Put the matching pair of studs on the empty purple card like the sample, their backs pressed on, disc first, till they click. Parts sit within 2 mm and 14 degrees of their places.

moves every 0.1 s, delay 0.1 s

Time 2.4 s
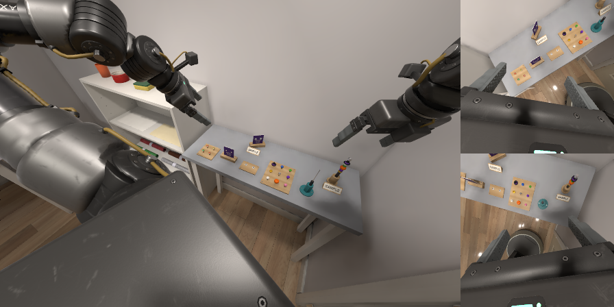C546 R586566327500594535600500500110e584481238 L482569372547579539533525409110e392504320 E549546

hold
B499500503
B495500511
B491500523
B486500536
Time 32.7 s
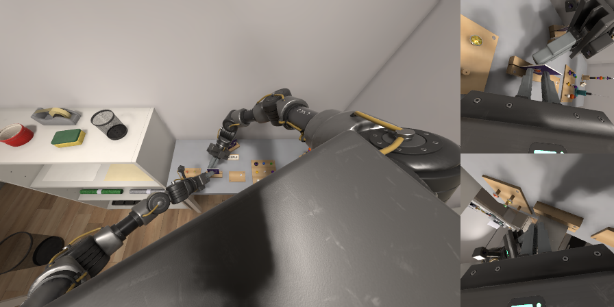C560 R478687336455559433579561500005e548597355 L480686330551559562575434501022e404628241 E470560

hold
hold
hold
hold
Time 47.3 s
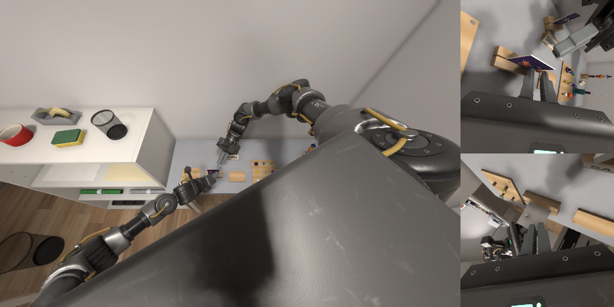C560 R489682340454559433579562501005e558593358 L488686330551559562575434501012e409630242 E470560

R492511498 L499500502
R493509498
R495507499 L500500502
R496505500
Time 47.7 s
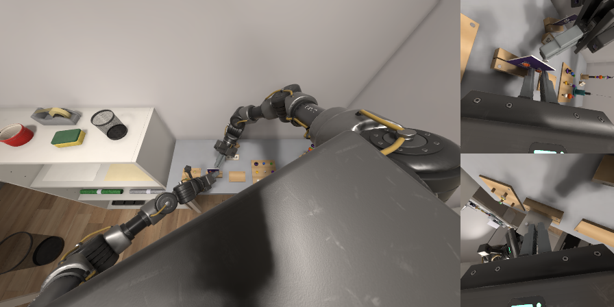C560 R486686339454559434579562501005e554596356 L488686331551559562575434501012e409630243 E470560

R498503500
R499501500
hold
hold
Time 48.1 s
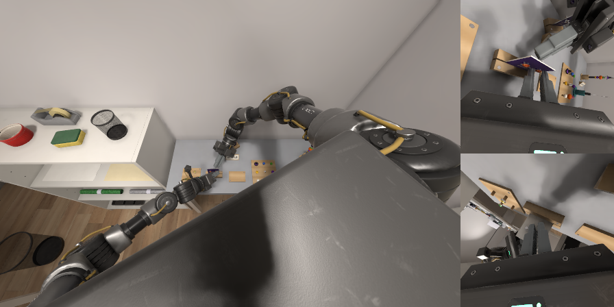C560 R485687339454559434579562501005e553596356 L488686331551559562575434501012e409630243 E470560

R500500498
R500500497
R500500497
R500500497
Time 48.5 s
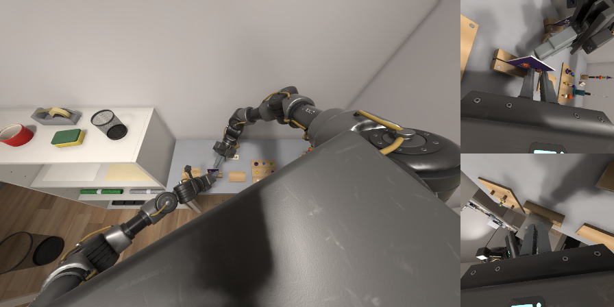C560 R485687339454559434579562501005e554596356 L488686331551559562575434501012e409630243 E470560

R500500497
R500500497
R500500496
R500500495
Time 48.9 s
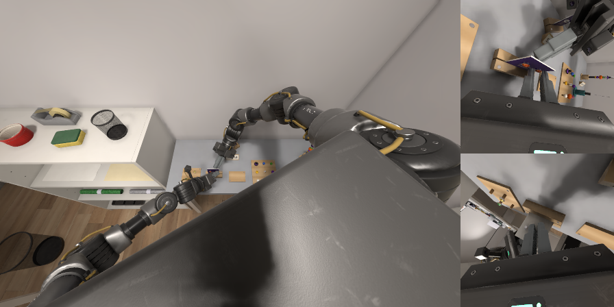C560 R485687338454559434579562501005e554596356 L488686331551559562575434501012e409630243 E470560

R500500495
R500500495
hold
hold
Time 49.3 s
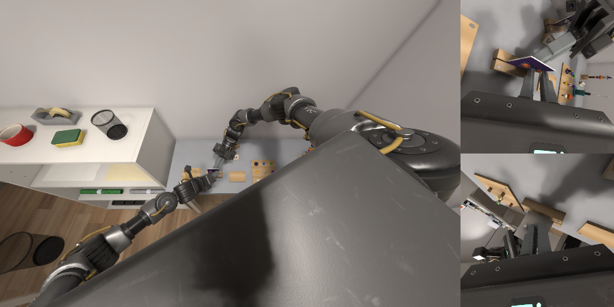C560 R485687336454559434579562501005e555597356 L488686331551559562575434501012e409630243 E470560

hold
R500500498 L500500501
L500500502
R500500497 L500500503
R500500496 L500500504
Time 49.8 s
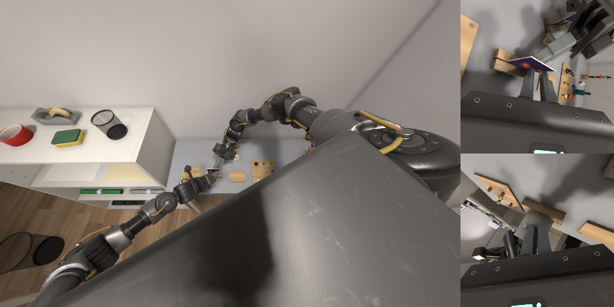C560 R485687336454559434579562501005e556597356 L488686331551559562575434501012e409630243 E470560

R500500495 L500500505
R500500494 L500500506
hold
hold
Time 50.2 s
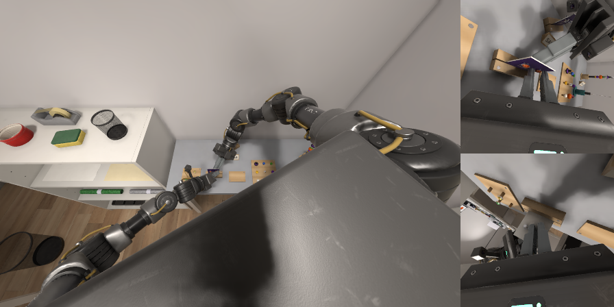C560 R486687336454560435579562501005e556597356 L488686331552560562575434501012e409630244 E470560

hold
R499500496 L499500504
L499500502
R499500497 L500500501
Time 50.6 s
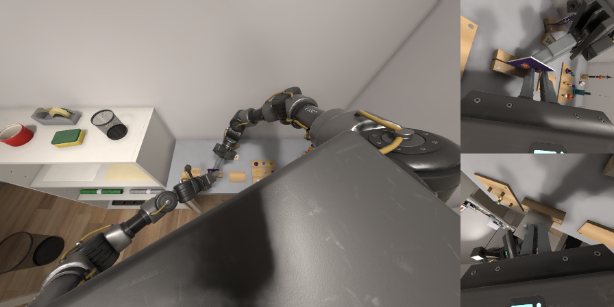C560 R485687336454560434579562501005e556597356 L488686331551560562575434501012e409630244 E470560

R500500498 L500500500
R500500499 L500500500501500500500
R500500500 L500500499
hold
